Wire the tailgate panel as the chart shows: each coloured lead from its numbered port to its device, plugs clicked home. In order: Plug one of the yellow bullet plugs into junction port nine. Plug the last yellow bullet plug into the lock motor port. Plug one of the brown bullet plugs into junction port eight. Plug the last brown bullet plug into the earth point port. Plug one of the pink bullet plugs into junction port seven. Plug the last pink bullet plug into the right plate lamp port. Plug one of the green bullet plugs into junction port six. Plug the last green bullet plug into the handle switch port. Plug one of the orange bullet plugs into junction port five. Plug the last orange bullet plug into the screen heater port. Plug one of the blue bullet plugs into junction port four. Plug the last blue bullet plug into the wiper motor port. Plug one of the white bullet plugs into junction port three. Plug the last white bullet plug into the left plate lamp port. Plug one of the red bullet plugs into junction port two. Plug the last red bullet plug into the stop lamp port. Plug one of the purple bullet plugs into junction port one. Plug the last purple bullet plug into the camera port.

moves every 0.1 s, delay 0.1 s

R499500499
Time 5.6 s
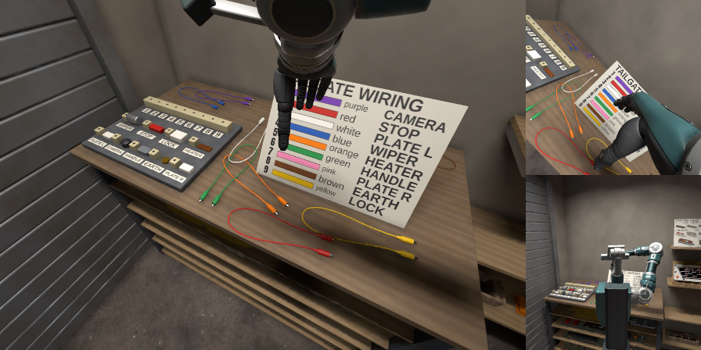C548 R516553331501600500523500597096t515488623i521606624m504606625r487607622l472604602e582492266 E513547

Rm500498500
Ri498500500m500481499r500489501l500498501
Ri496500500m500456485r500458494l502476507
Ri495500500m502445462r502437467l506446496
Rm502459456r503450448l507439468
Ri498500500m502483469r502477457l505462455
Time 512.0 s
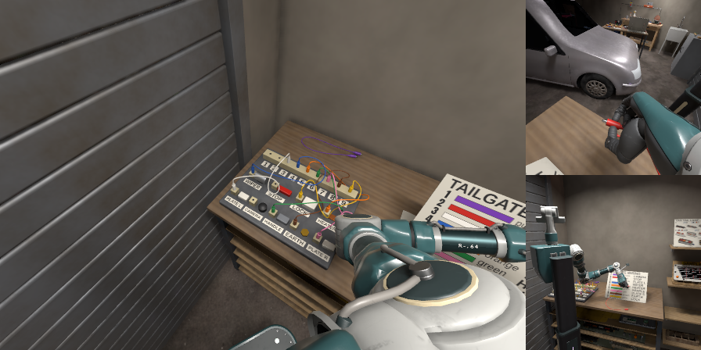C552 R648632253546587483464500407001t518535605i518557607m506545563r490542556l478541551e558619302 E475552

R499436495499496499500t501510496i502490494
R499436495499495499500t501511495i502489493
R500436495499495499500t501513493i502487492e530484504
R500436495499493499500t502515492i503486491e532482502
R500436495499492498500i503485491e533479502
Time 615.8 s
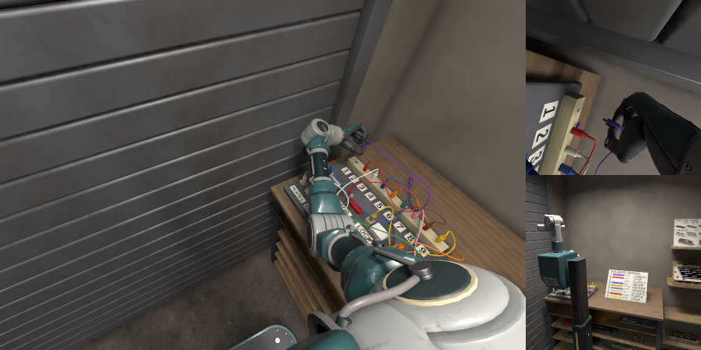C552 R594643389585537463540501592002t518535606i519557607m507546563r490543556l478542551e542621302 E475552

R498522499495500493500
R499517498497500495500
R500512498
R500509498
R500507498
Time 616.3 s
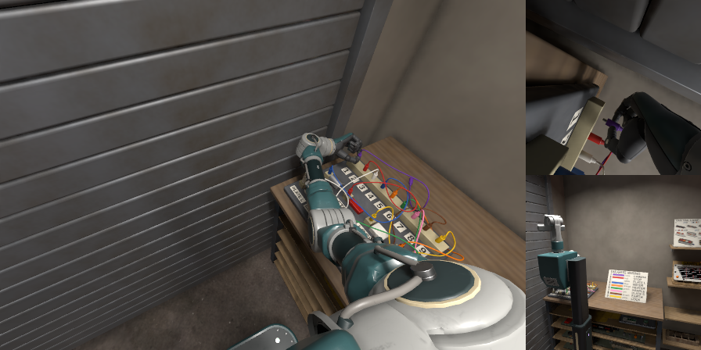C552 R594653389588527461540503592002t518535606i519557607m507546563r490543556l478542551e543620304 E475552

R499506498
R499506498
R499505498t502508497
Rt502509496i502491495
Rt503511495i502489494
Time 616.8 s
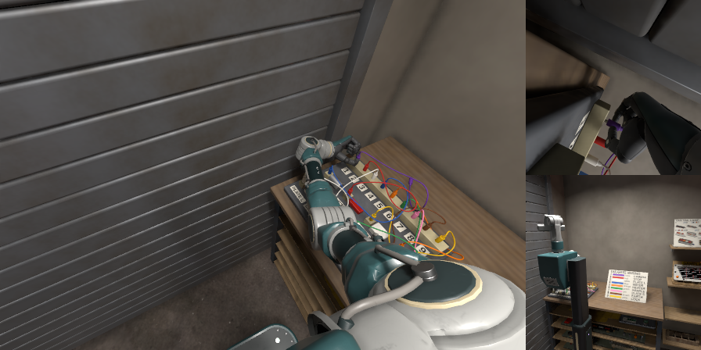C552 R594655389588528461540503592002t517535606i519557607m507546563r490543556l478542551e543619305 E475552

Rt503513494i503488493
Rt503515492i503486491
R500502497500500503500t503516491i503485490
R501503497500500505500i504484490
R500505497500500504500
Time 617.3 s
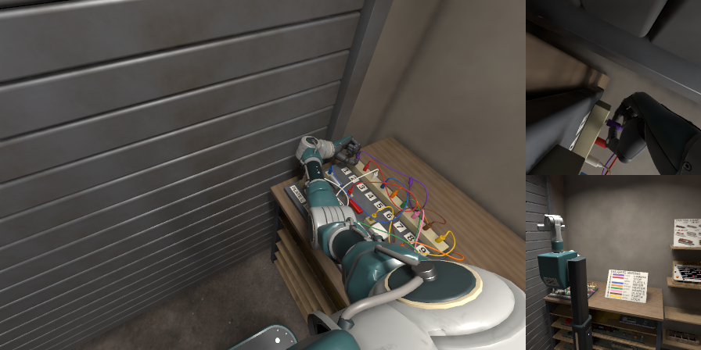C552 R594655389587530461540503592001t517536605i519557607m507546563r490543556l478542551e543619305 E475552

R499507497500500503500
R499508497
R499509497
R499510497
R499510497
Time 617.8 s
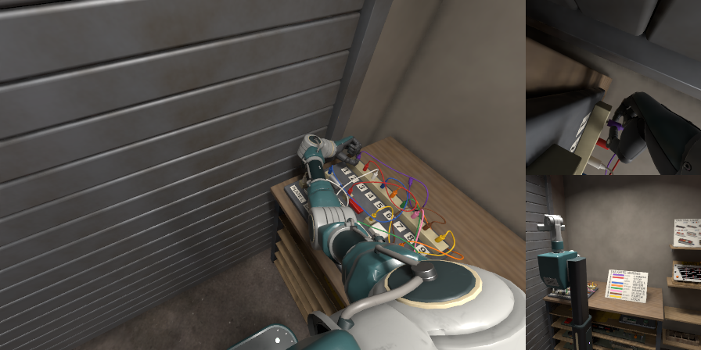C552 R595656390586533461540504592000t516536605i518557607m507546563r490543556l478542551e543619306 E475552

Rt506515493
hold
R499507497
hold
R499506497t504512495i502488493
R499505497t502504499i501495498
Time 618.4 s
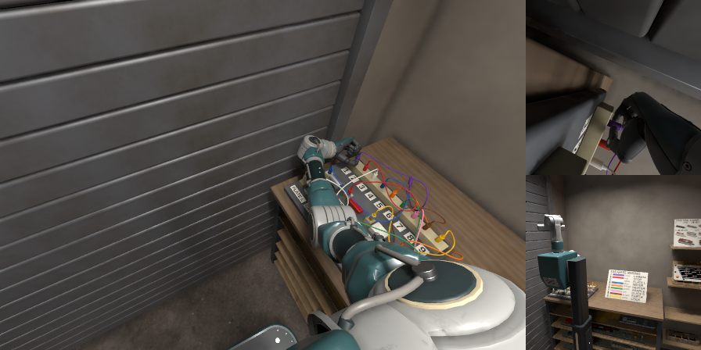C552 R595657390586533461540504592001t516536605i520557608m507546563r490543556l478542551e544619306 E475552

R499503498500500500500t500499500i499500500
R499501498t500499500i496501499
R500497498t500498500i498502499
R500495498t500497501i499502499
R499495498t500494500i498507500m500499502r500499501l500499501
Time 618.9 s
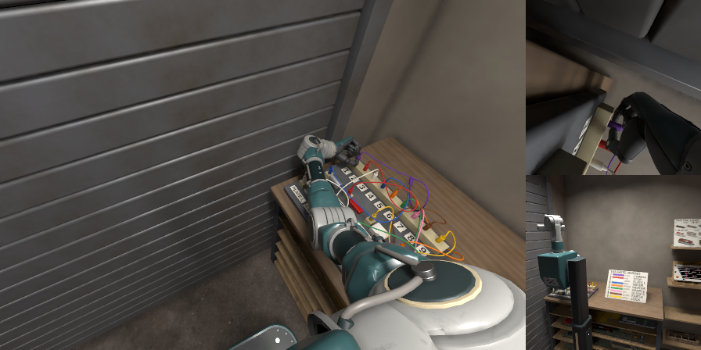C552 R595657389586533461540504592005t516533606i518559607m507546563r490543556l478542551e543619304 E475552

R498492498t501494500m500499505r500499502
R498489498t501497500m500500506r500498506l500499504
R497482499i500501500m500500506r500499504
R497473499t501501500m500500505r500497504l501499506
R500461496502499502500m499499504r500498504
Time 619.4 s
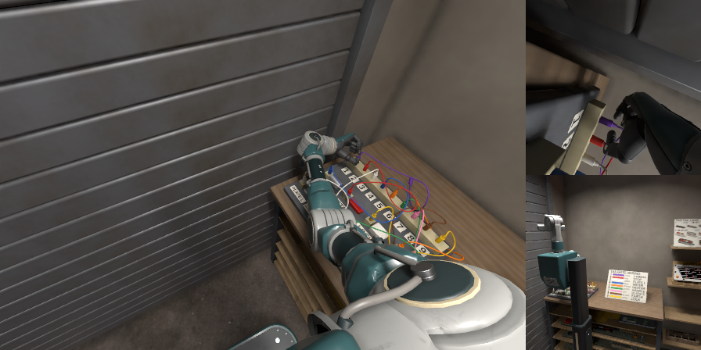C552 R593650389586534461540504592012t517528606i517565608m507545571r490540561l478540555e542620303 E475552

R504452492504499505500m499499503l501499504
R512445484507500510500m500499502
R520444478510502515500r500501501
R532455472512507519500r500501501
R540469470513513522500r500501501
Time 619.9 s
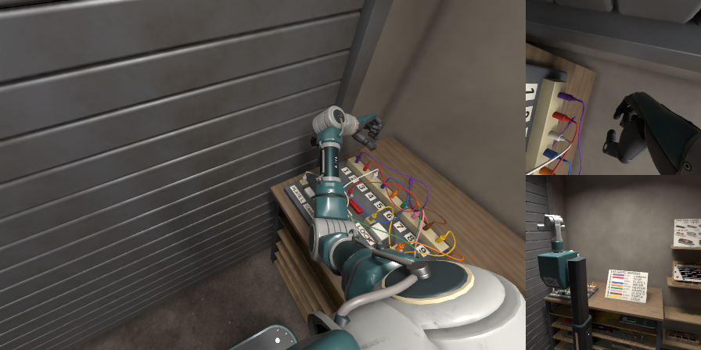C552 R603624380572560465544500590011t517528606i518565608m506543574r490540565l479539559e544623300 E475552

R543481473513518522500r500501501
R541488477513521521500
R536494485514523518500
R531498492514524515500
R527502497515525513500
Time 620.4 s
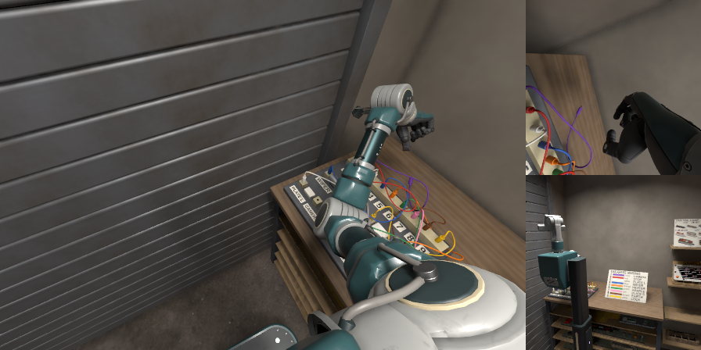C552 R620622372536585462572500569011t517528606i518565608m506543574r490540566l479539559e548615309 E475552

R526504500515526511500
R525505501516526510500
R525504500517526508500
R524505499518526506500
R523506499518526505500
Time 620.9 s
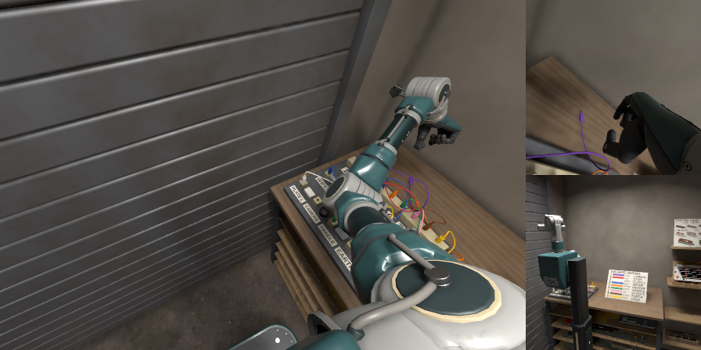C552 R632625373506598480596500529011t517528606i518565608m506543574r490540566l479539559e554605317 E475552

R521510499518526503500
R520516497519526501500
R514532494519525500500
R508545490517523498500
R503553489515521497500
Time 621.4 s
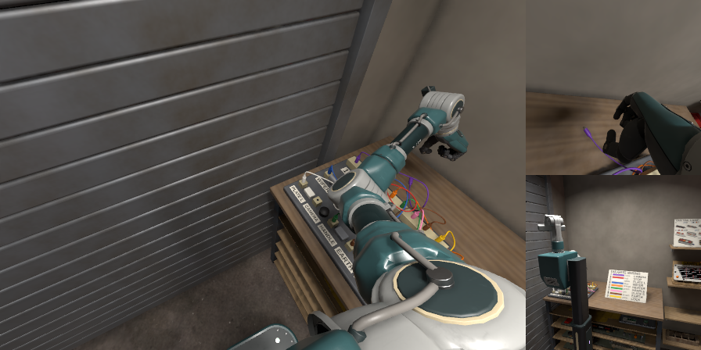C552 R640638373502599511599500484011t517528606i518565608m506543574r490540566l479539559e554607315 E475552

R502552489513519496500
R501547490511516496500
R500540491510513497500
R500530493508510497500
R499521495505507498500
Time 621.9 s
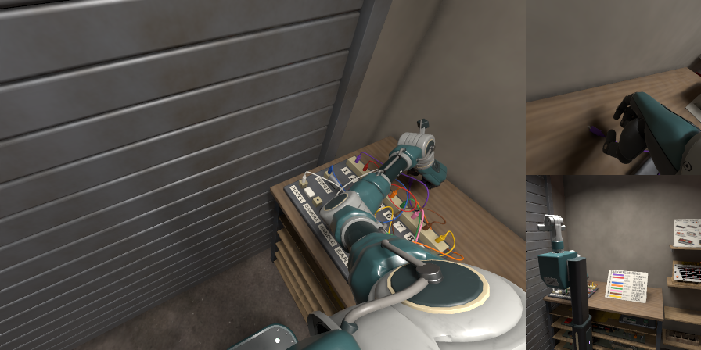C552 R642661370513595528591500459011t517528606i518565608m506543574r490540566l479539559e551615308 E475552

R499512496503505498500
R500506497
R499502498
hold
hold
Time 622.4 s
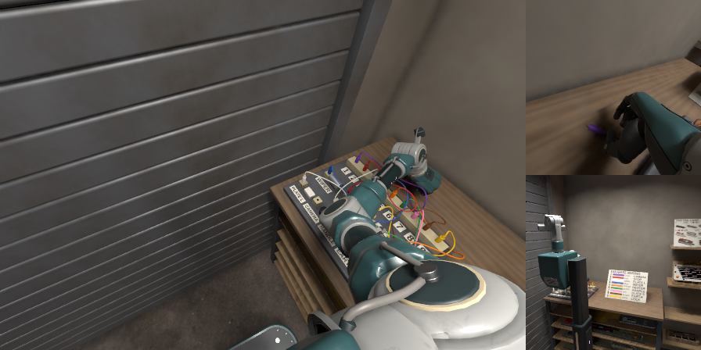C552 R642665369516594530589499455011t517528606i518565608m506543574r490540566l479539559e551617307 E475552

R500502501502500500500
R500505505503499499500
R500508507504498498500
R500509509505497497500
R500510509506498497500
R500511508506498498500
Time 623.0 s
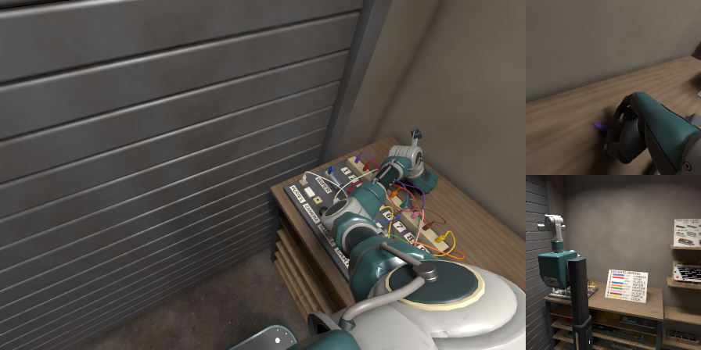C552 R642669373517591537591500458011t517528606i518565608m506543574r490540566l479539559e553617305 E475552

R501511506506499498500
R501510503505499498500
R500507501
R500504500502500499500
R500502499
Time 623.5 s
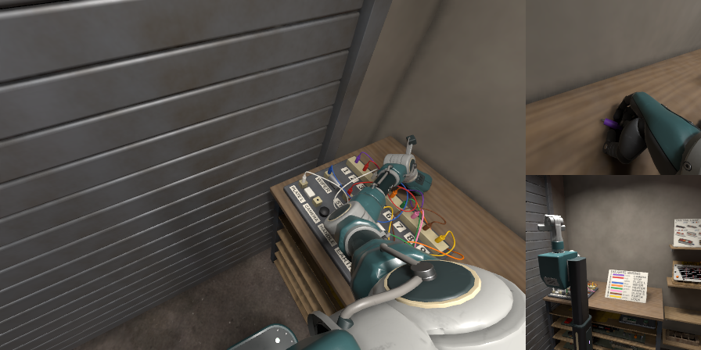C552 R643674376519588544591500459011t517528606i518565608m506543574r490540566l479539559e554618304 E475552

hold
hold
hold
Rt500503500i500497500
Rt500505500i500496500
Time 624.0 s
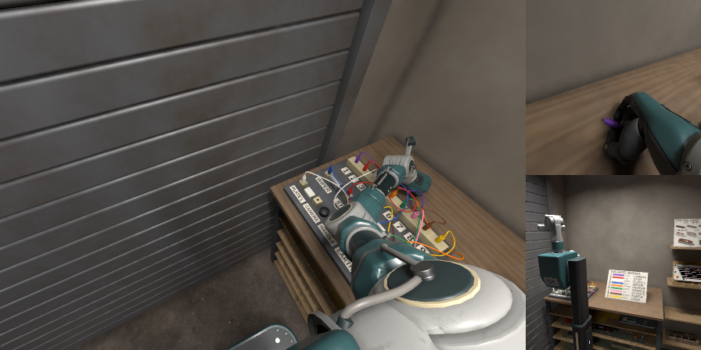C552 R643674377520588544591500459011t517528606i518565607m506543574r490540566l479539559e554618304 E475552

R499500499i500496500
Ri500496500
Ri501496501
Rt500502501i501496501
Rt500502500i501496500
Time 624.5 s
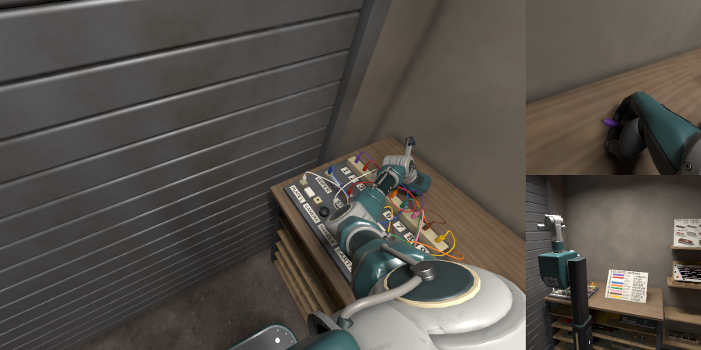C552 R643674377520588544591500459003t518533606i519559608m507543574r490540566l479539559e555618304 E475552

Rt500503498i500496498
Rt501510495i501490494m500500497r500500498l500500498
Rt502517491i503485490r500500497l501500497
R499499499t502517491i503484491m500500497r500500497
Rm500500497r500500497l501501497
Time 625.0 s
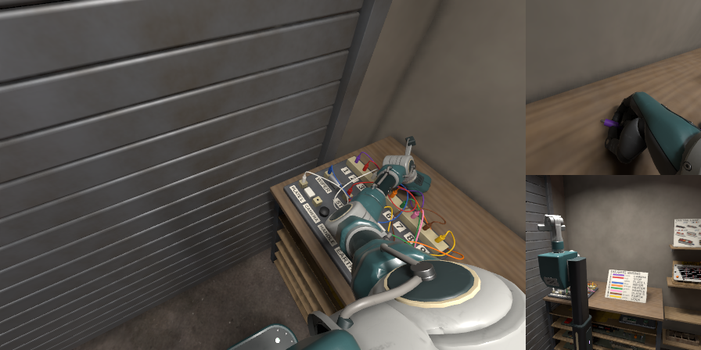C552 R643675377520588544591500459000t518535606i519557607m507543571r490540563l479539557e555618304 E475552

Rm500500497r500500497
R500500500t501512493i502488493m500500497l500500498
Rt501510495i501490494m500500497r500501497l500500498
Rt501508496i501492496m500500497l500500498
Rt501510495i502491495m500500497r500501497l500501498
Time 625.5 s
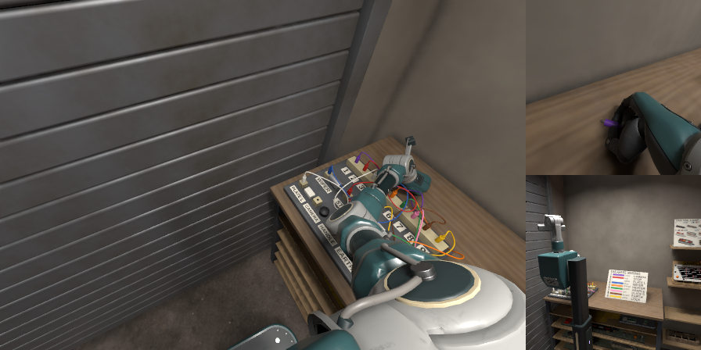C552 R643675377520588544591500459000t517535606i518557607m507543567r490541559l479540554e555618304 E475552

Rt501512494i502489494m500500497l500501498
Rt502513493i503487493m500501498r500501498
R499498498t502516491i503485491l500501499
R499489497499499500500t502517490i503485490m500501499r500501499
R500477496498498501500t502514492i503486492m500501499r499501499
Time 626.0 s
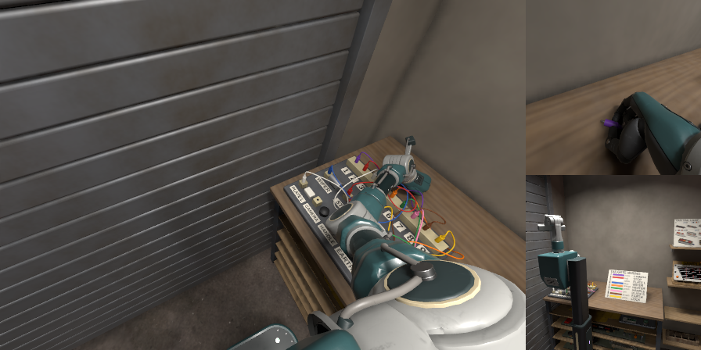C552 R643674377519588544591500459000t517535606i519557608m507544563r490542556l478541551e554618304 E475552

R502462494497497501500t502510495i502490495l500501499
R502453492496495501500t501507496i501493496r500501499
R501444490494493502500
R499439488491491503500t501508495i500492495
R498437485487487504500t501510495i501491495
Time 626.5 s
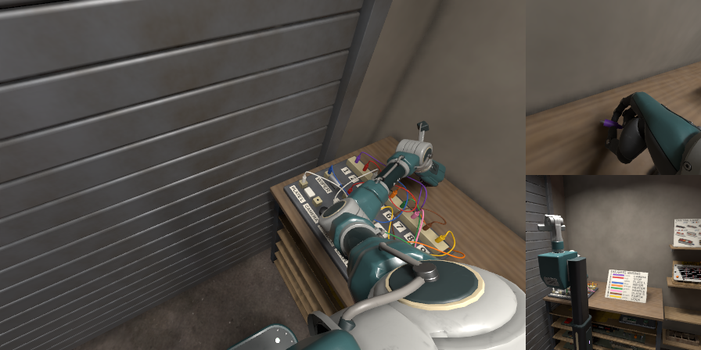C552 R643652373513591538594500467001t517535606i519557608m507545562r490543555l478542550e550616308 E475552

R496438482484484504500t502512494i502489494
R493441479481481503500t502514493i503488493
R491446479479480502500t502515491i502486491l501499501
R489450479478479501500t502517490i503485490
R488454479478479500500
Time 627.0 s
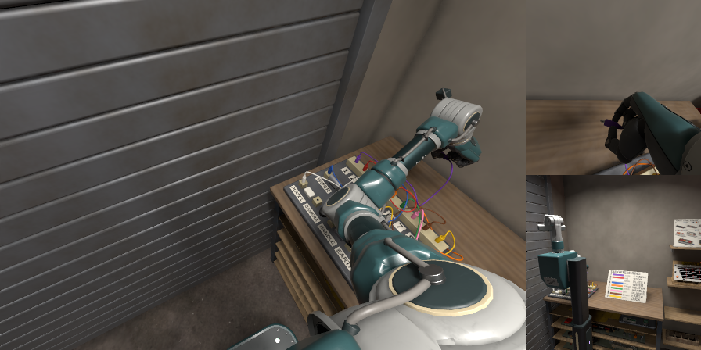C552 R639623363501600510600499497001t517535606i519557607m507545562r490543555l478542551e555610312 E475552

R487457479478479498500
R484460480478479496500
R479466482479479494500
R473473486480478493500e492502500
R466482490480478492500e472504504
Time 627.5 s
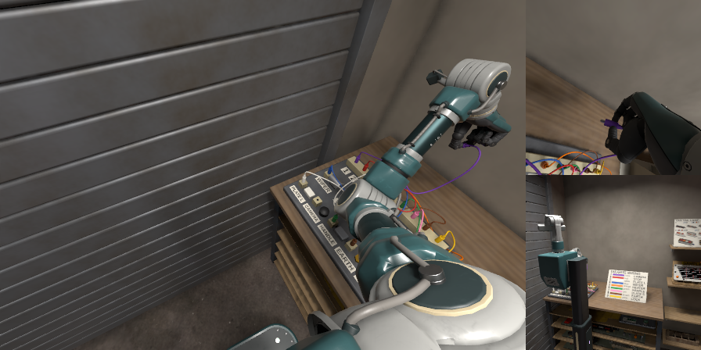C552 R631603353511596474594499534001t517535606i519557607m507545562r490543555l478541551e558610312 E475552

R459489494481479491500e465509500
R451498499482479489500t502515492i503486492e475521484
R447505501483478488500t502517490i503485490e482527473
R446511503485479488500e482527470
R448512504488481488500e481523472
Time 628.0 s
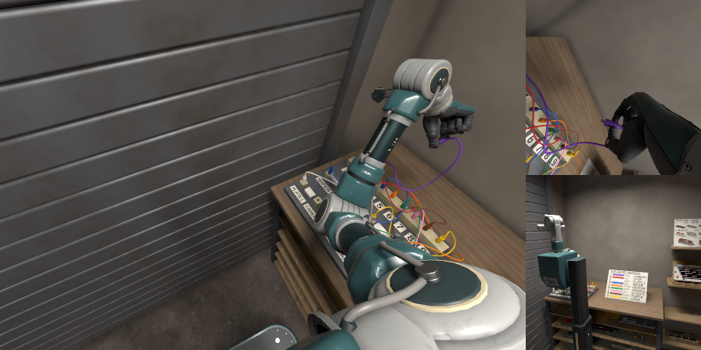C552 R607601352545577455571499570001t517535606i519557608m507545562r490543555l478541551e544620304 E475552

R453511504490484489500e485519475
R461510503492487491500
R471507502495490493500
R479505500496493495500
R487503499498496497500t502512493i502488493
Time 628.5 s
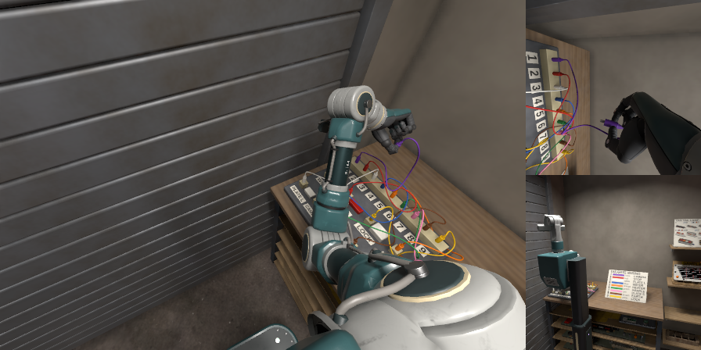C552 R590605354565564458554499584001t517535606i519557608m507545562r490543555l478541551e539627293 E475552

R493502499499497499500t501507496i501493496l500501499
R497500499
R499499499500500500500
R499499499
hold
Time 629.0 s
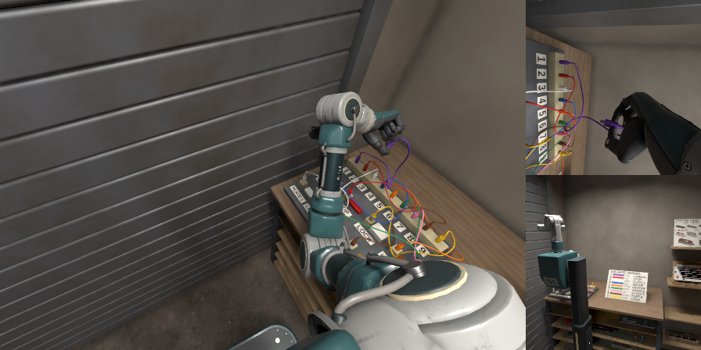C552 R588606354567562459552500586001t517535606i519557608m507545562r490543555l478542550e538628292 E475552

hold
hold
hold
hold
B499500500
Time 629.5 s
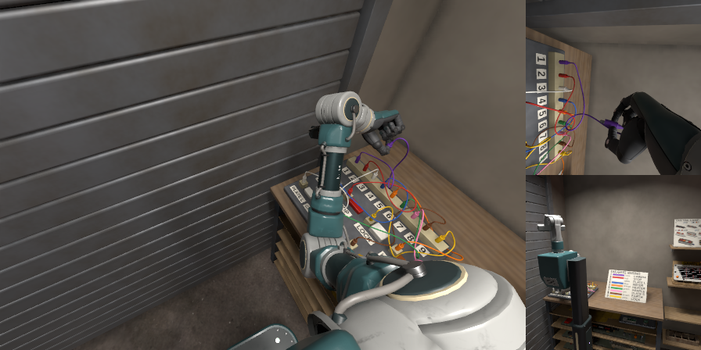C552 R588606354567562459552500586001t517535606i519557608m507545562r490543555l478542550e538628292 E475552

B492503501
B479509501
B466514502
B460516502
B466514502
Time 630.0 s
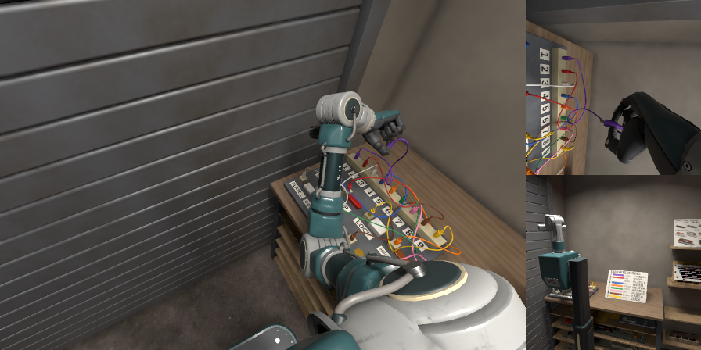C552 R588605353567562459552500586001t517535606i519557608m507545562r490543555l478542550e538628288 E475552

B480508501
hold
hold
hold
hold
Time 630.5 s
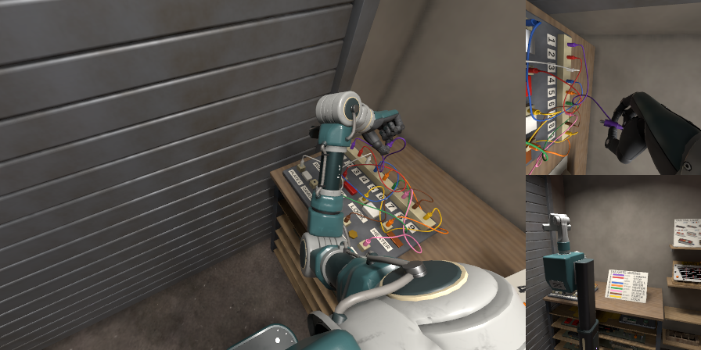C552 R588606355567562459552500586001t517535606i519557608m507545562r490543555l478542550e538628292 E475552

hold
hold
hold
hold
hold
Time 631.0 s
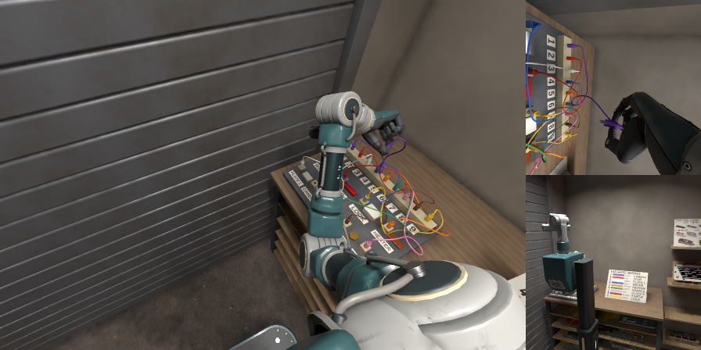C552 R588606354567562459552500586001t517535606i519557608m507545562r490543555l478542550e538628292 E475552

hold
R493502500500499499500
R485507503499498498500
R475512506498498497500
R468515508498497497500
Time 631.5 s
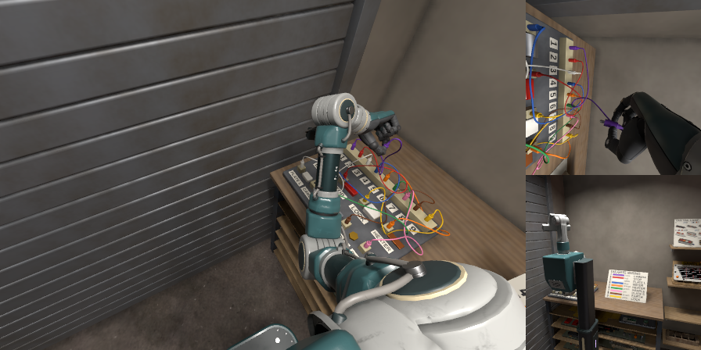C552 R584608355569560460550500586001t517535606i519557608m507545562r490543555l478542550e535629291 E475552

R461520510498496496500
R456524512498495495500
R455528513497495495500
R458532512497495495500
R466536510498496495500t502508496i501492496l500499501
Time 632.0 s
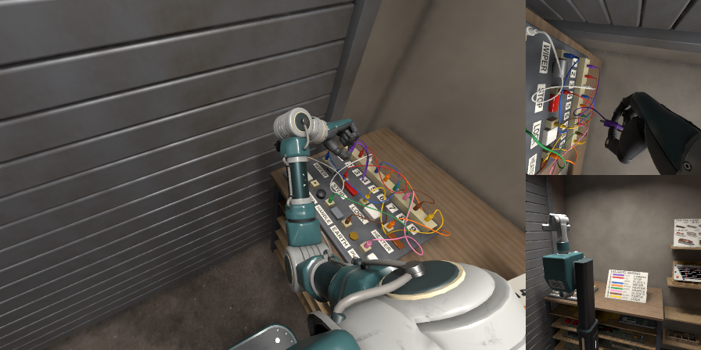C552 R564619362577553463544500590001t517535606i519557608m507545562r490543555l478542550e527630286 E475552

R474538507499497496500i500493496
R483536505499498497500
R489533503499499498500i501492496
R493525501499499498500i501493497
R495518500t500508497
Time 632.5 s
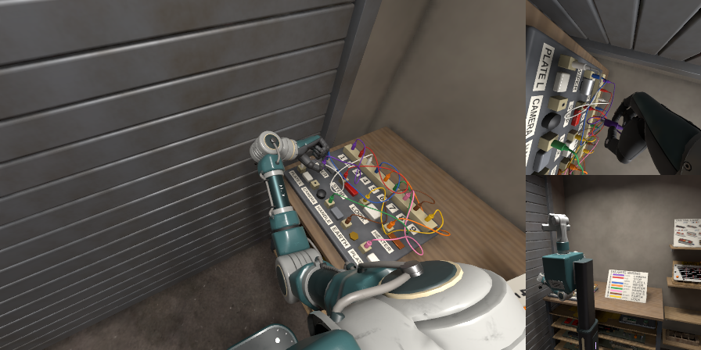C552 R553637366581546465540500592001t518535606i519557608m507545562r490543555l478541551e525631282 E475552

R497511500i501493496
R498506500
R499502499
hold
hold
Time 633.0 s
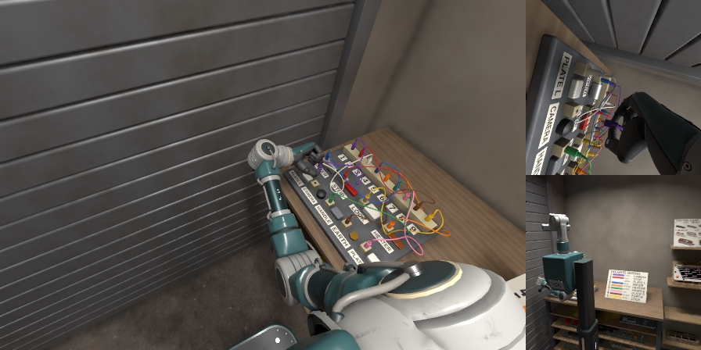C552 R552642366582546465539500592001t517535606i518557608m507545562r490543555l478541551e525631282 E475552

hold
R500504499501500499500
R500509499502500499500
R499513499503500498500e511502500
R499515499503500498500e517502502
R500516498503500498500e513502501
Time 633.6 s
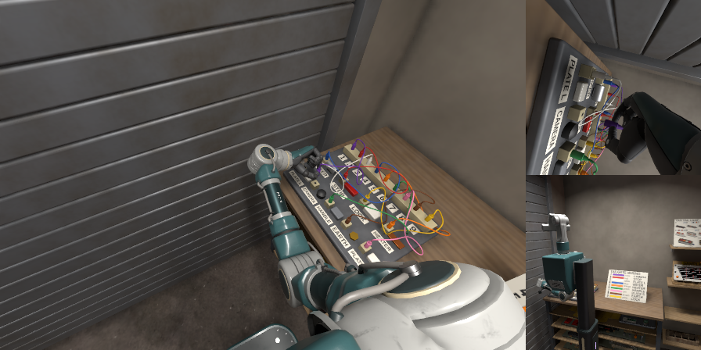C552 R552647366583545467539496592001t517535606i518557608m507545562r490543555l478541551e529632282 E475552

R500516499503500498500
R499514499
R499511499501500500500
R499509498
R499508498
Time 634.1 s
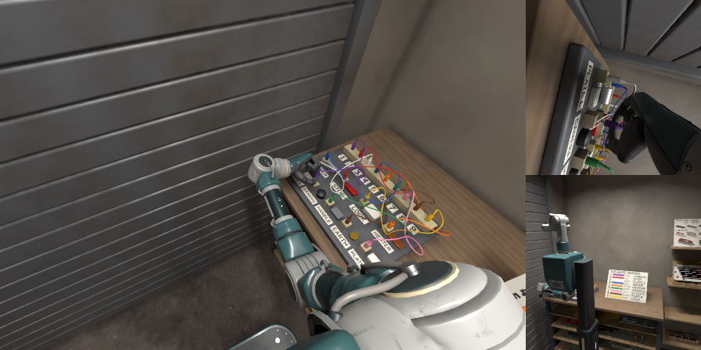C552 R552654366584544468539493592001t517535606i518557608m507545562r490543555l478541551e530632281 E475552

R499507498
R499505499
R500504499t502508496i502492496
Rt502510495i502490495
Rt502512494i502489493
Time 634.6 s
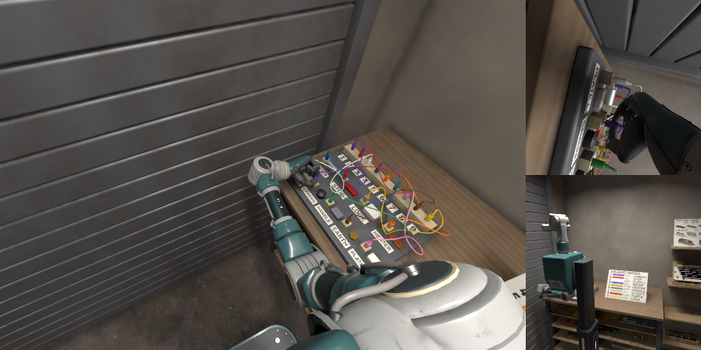C552 R552656367584545468539492592001t517535606i519557608m507545562r490543555l478541551e530632282 E475552

R500502498t502513493i502487492
R500502498500500500500t503516491i503485490
R500502497503500502500
R500503497505500503500i502484490e508502497
R500504497504500503500
